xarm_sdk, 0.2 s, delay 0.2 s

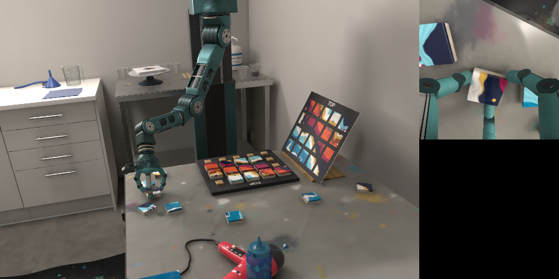R 455 -366 26, 0 0 -100, -100 8 0, 58, tips 0 -37 152, 33 19 152, -33 19 152. Base. Camera 1679 -319 705, -92 15 -37, 18 98 -6
arm.set_servo_cartesian([455.3, -365.8, 26.1, -180.0, 0.1, -94.7])
arm.set_gripper_position(335)
arm.move_thumb(0.0, -36.8, 152.2)
arm.move_index(32.8, 19.0, 152.3)
arm.move_middle(-32.5, 18.8, 152.4)
base.move(0.0, 0.0, 0.0)

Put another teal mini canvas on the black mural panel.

arm.set_servo_cartesian([452.1, -342.6, 73.0, -179.9, 0.1, -91.1])
arm.set_gripper_position(249)
arm.move_thumb(0.0, -31.1, 150.7)
arm.move_index(24.9, 14.6, 150.5)
arm.move_middle(-24.8, 14.5, 150.6)
base.move(0.2, 0.0, 0.0)
